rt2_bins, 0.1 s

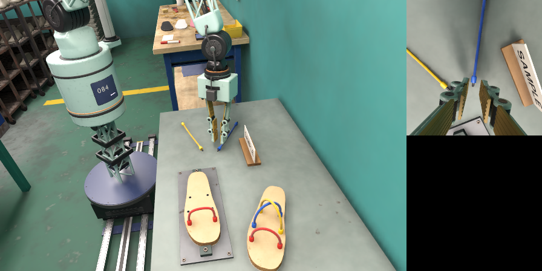R 782 39 848, 3 -10 -99, 98 18 1, 24. Base. Camera 1294 -630 1465, -54 61 -59, 79 61 -9

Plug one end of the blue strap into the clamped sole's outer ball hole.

0 128 128 128 128 128 128 221 128 128 128
